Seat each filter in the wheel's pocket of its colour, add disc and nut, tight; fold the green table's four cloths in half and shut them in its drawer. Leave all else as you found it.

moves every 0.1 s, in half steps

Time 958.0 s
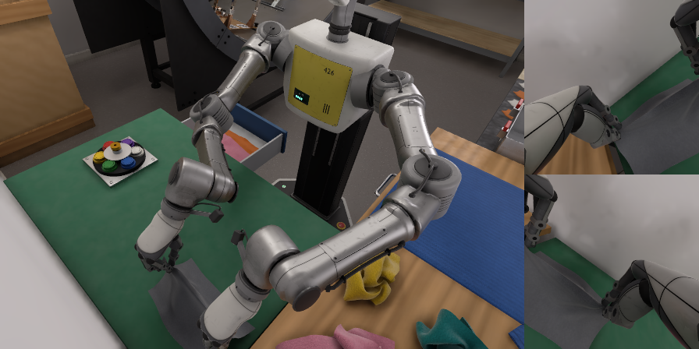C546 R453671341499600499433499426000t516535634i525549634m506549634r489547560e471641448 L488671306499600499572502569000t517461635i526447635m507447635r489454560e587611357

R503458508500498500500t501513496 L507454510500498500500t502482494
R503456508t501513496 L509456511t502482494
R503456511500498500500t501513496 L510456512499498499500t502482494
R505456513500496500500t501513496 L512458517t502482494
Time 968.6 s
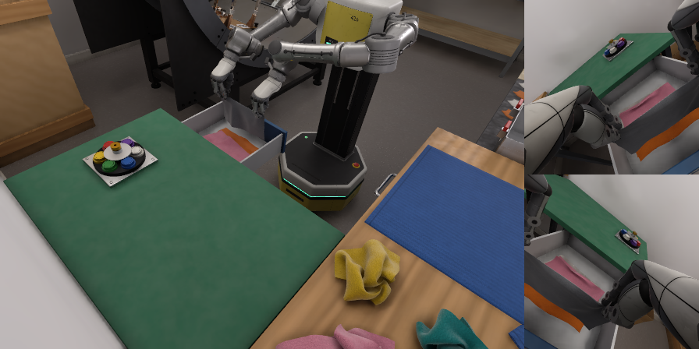C546 R470682542499600499435498424000t516536634i525549634m506549634r489547560e481674640 L507681509499600499570502571000t517461635i526447635m507447635r489454560e598603485

Rt501513496 Lt502482494
Rt501513496 Lt502482494
Rt501513496 Lt502482494
Rt501513496 Lt502482494
Rt501513496 Lt502482494
Rt501513496 Lt502482494
Rt501513496 Lt502482494
R501502501t501513496 L504502498t502482494
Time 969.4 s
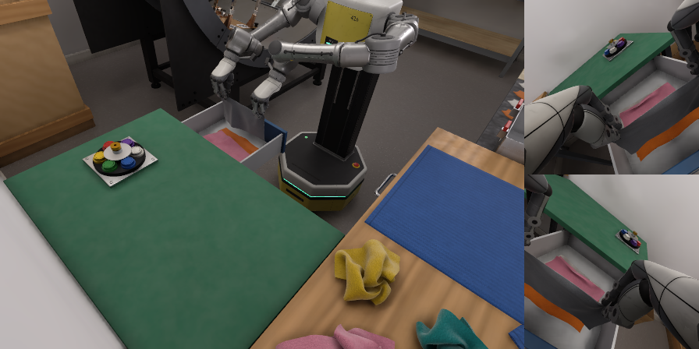C546 R470682542499600499435498424000t516536634i525549634m506549634r489547560e481674640 L507681509499600499570502571000t517461635i526447635m507447635r489454560e598603485

R504508501t501513496 L506510500t502482494
R506518503t501513496 L507520501t502482494
R506526503t501513496e505508513 L507526501t502482494
R503532503t501513496e506510514 L507532501t502482494
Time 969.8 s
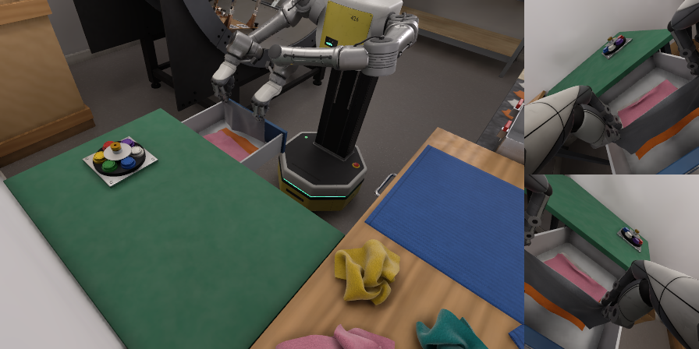C546 R470687542499600499435498424000t516536634i525549634m506549634r489547560e482675642 L508685509499600499570502571000t517461635i526447635m507447635r489454560e597605485

R501534501t501513496 L504534501t502482494
R496536493t501513496 L496536493t502482494
R483534481t501513496 L484536479t502482494
R471536467t501513496 L472538465t502482494
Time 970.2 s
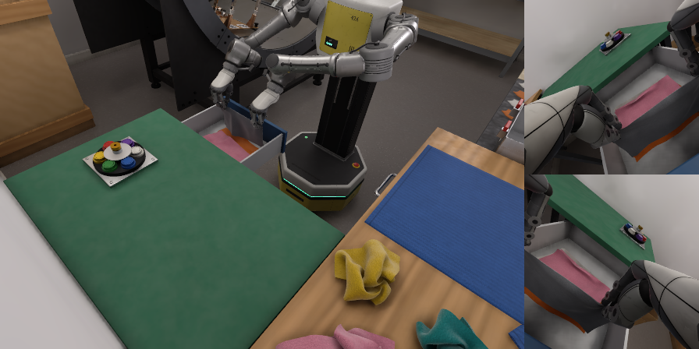C546 R469694541499600499435499424000t516536634i525549634m506549634r489547560e484678643 L506692508499600499570502571000t517461635i526447635m507447635r489454560e596610486

R461538457t501513496 L463540454t502482494
R458542454t501513496 L462542453t502482494
R462542459t501513496 L465544456t502482494
R471534470t501513496 L474536467t502482494
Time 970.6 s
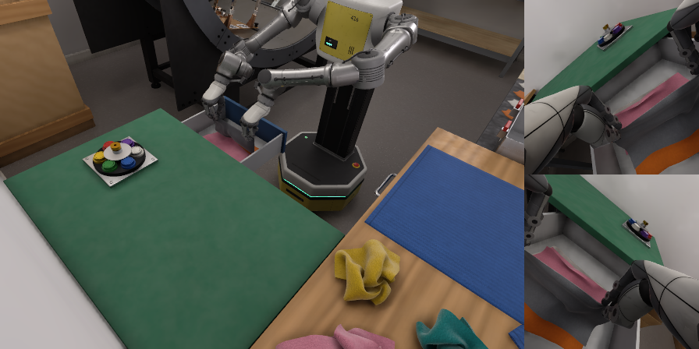C546 R460704531500600499435499424000t516536634i525549634m506549634r489547560e485678636 L498702498500600499570501571000t517461635i526447635m507447635r489454560e592617488

R483522481t501513496 L484524479t502482494
R491512492t501513496 L493512490t502482494
Rt501513496 Lt502482494
Rt501513496 Lt502482494
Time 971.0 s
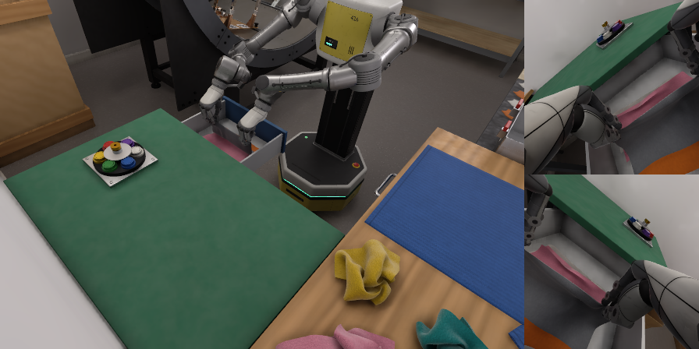C546 R458706529499600499435499424000t516536634i525549634m506549634r489547560e485679634 L496704496499600499570502571000t517461635i526447635m507447635r489454560e591620489

Rt501513496 L504498498t502482494
Rt501513496 Lt502482494
Rt501513496 Lt502482494
Rt501513496 Lt502482494
R499502499t501513496 L501502496t502482494
R497508494t501513496 L497510492t502482494
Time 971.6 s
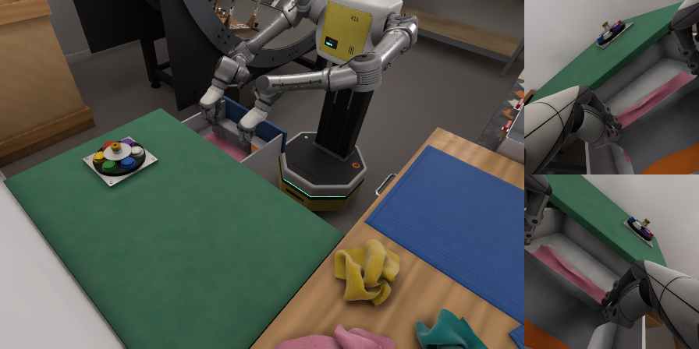C546 R458707529499600499435499424000t516536634i525549634m506549634r489547560e485679634 L495705495499600499570502571000t517461635i526447635m507447635r489454560e591620489

R491516489t501513496 L491518486t502482494
R487524485t501513496 L487526482t502482494
R483526481t501513496 L484530479t502482494
R481528479t501513496 L481534476t502482494
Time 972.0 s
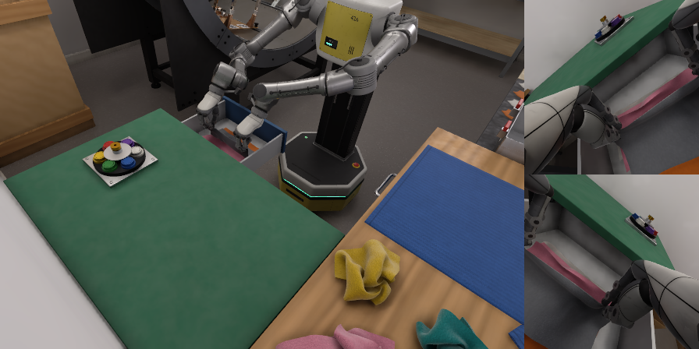C546 R455712525500600499435499424000t516536634i525549634m506549634r489547560e486679632 L492710492499600499570501571000t517461635i526447635m507447635r489454560e589624490

R483526481t501513496 L480534475t502482494
R484526482t501513496 L482534475t502482494
R484524482t501513496 L485528478t502482494
R485520486t501513496 L487522482t502482494
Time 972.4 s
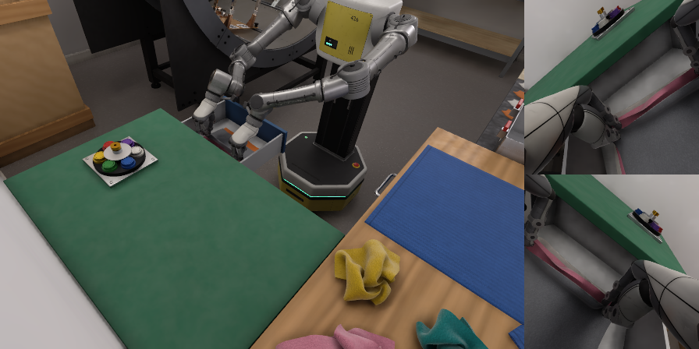C546 R452717522500600499435499424000t516536634i525549634m506549634r489547560e488680627 L488717487499600499570501571000t517461635i526447635m507447635r489454560e586630494

R490512490t501513496 L491516486t502482494
R493506493t501513496 L494510492t502482494
Rt501513496 L500504494t502482494
R499498499t501513496 Lt502482494
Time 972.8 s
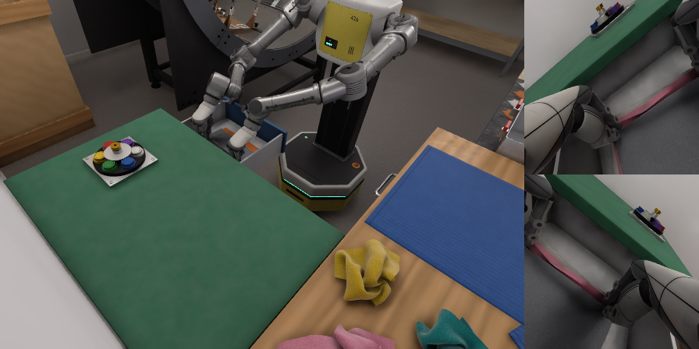C546 R450720520499600499435499424000t516536634i525549634m506549634r489547560e488679626 L486720485499600499570502571000t517461635i526447635m507447635r489454560e584633495

Rt501513496 Lt502482494
Rt501513496 Lt502482494
Rt501513496 Lt502482494
Rt501513496 Lt502482494
Rt501513496 Lt502482494
Rt501510497i499499499m500499498r500499501 Lt501486495i498505498m500503497r500500501
Rt500503499i501511503m501510500r500498505 Lt500496497i499495500m500494499r500501505
Rt499497500i501518502m500517501r500497508 Lt499506499i500485501m500485500r500501506
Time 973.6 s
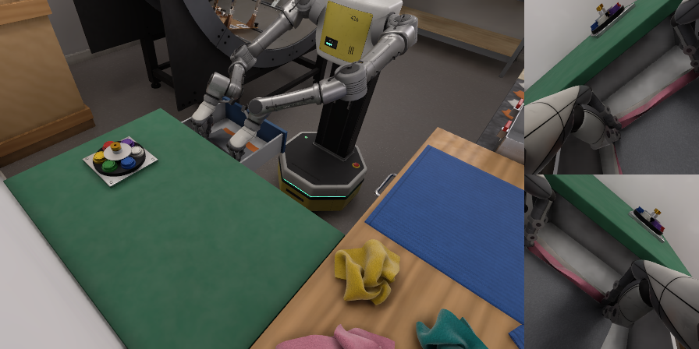C546 R450720520499600499435499424001t516537633i525553635m507554634r489545564e488680625 L486720485499600499570502571000t517460634i526446636m507443634r489455563e584633495

Rt499494501i502520502m500519502r500499506 Lt499509500i500484500m500484501r500503508
Ri500515500m500513501r500499506 Lt498510501i500484499r500502507
Ri499507499 Li500492499
Rt500499500i499502499 Li500497500
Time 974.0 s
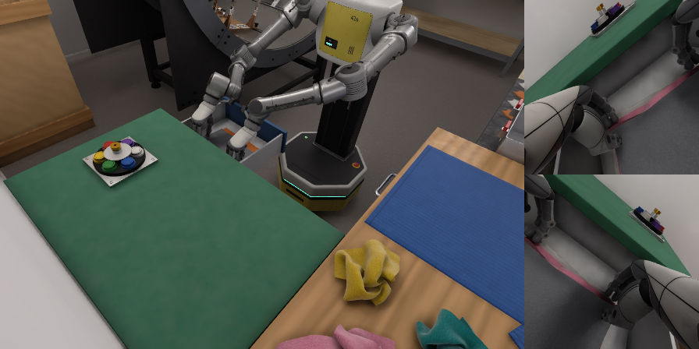C546 R450720520499600499435499424024t515530634i525570636m507571635r489543571e488679626 L486720485499600499570502571024t515469634i526429635m507429635r489457571e585633495

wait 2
L501498501
R503496500497500503500 L501496501499500501500
R501496499496500504500 L500496500496500504500
R501496499494500506500 L500496497494500506500
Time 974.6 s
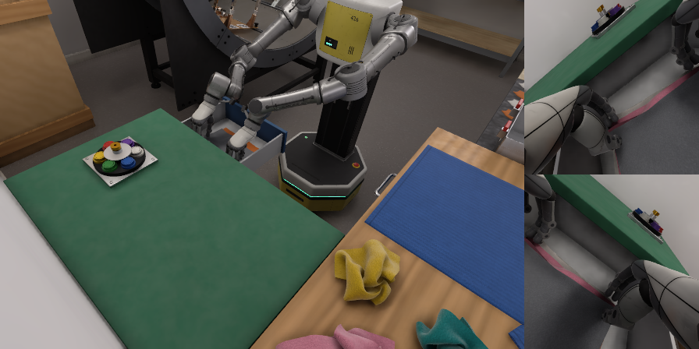C546 R450719519498600497435496424024t515531634i525571635m507571635r489543571e488680626 L486719485498600497570503571025t515470634i526429635m507429635r489457571e584632495

R500496497493500507500 L500496497493500507500
R498498496490500507500 L498496496492500509500
R496498496490500507500 L497496494490500510500
R494498494490500507500 L497498494492500509500
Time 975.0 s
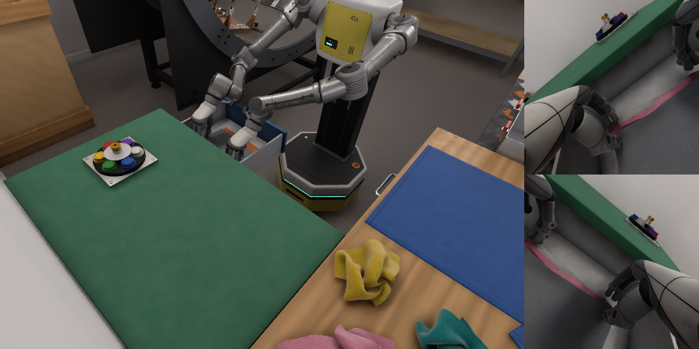C546 R449719518494599492435490424024t515531634i525571635m507571635r489543571e490682628 L485719484493599493570510571025t515470634i526429635m507429635r489457571e585632495

R496496493492500509500 L497498494493500507500
R498498496494500506500 L498498496494500506500
R501498499497500503500 L500498497496500504500
R501498499
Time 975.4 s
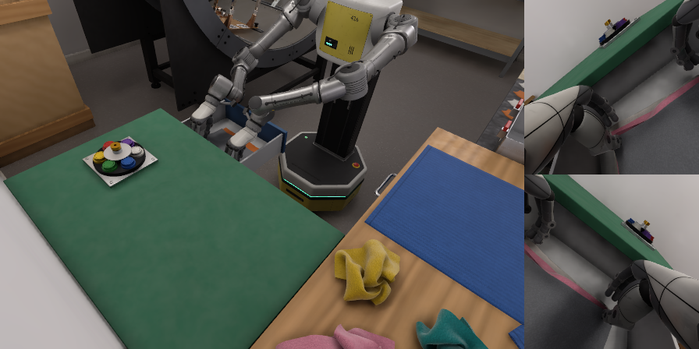C546 R447719517489599487436483425024t515531634i525571635m507571635r489543571e491683628 L484719483488599488569517570025t515470634i526429635m507429635r489457571e585632495

R501498499499500501500
R503498500
hold
hold
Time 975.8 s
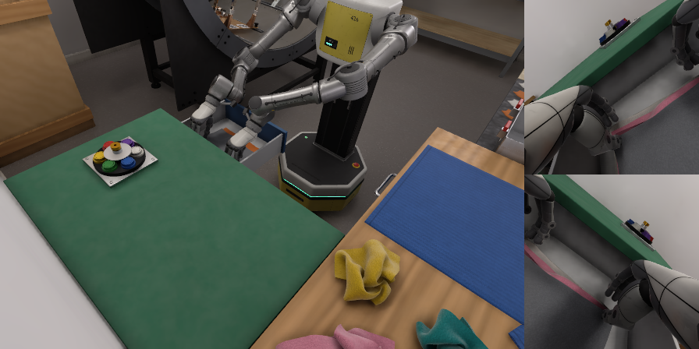C546 R447719517489598487436483425024t515531634i525571635m507571635r489543571e491683628 L484719483488598488569517570025t515470634i526429635m507429635r489457571e585632495

hold
hold
hold
R503496497 L506498497
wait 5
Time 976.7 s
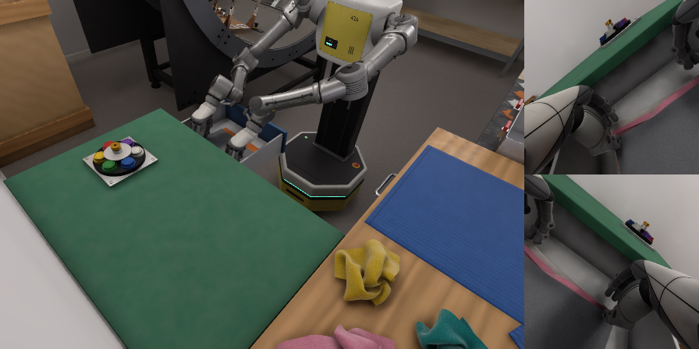C546 R447719517489598487436483425024t515531634i525571635m507571635r489543571e491683628 L484719482488598488569517570025t515470634i526429635m507429635r489457571e585632495

hold
R503494503 L504492501
R504490504 L504488504
R506482506 L506480506
R507476507e489490503 L509476508
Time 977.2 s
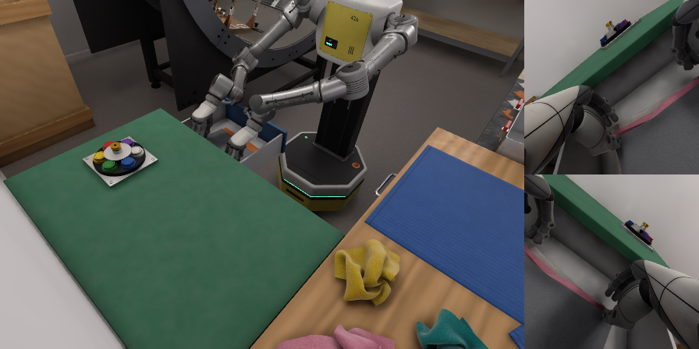C546 R448718517489598487436483425024t515531634i525571635m507571635r489543571e491683629 L484718483488598488569517570025t515470634i526429635m507429635r489457571e585631494

R510468512 L513468512
R515462517 L516462518
R520454519 L519454521
R523448522 L522448523
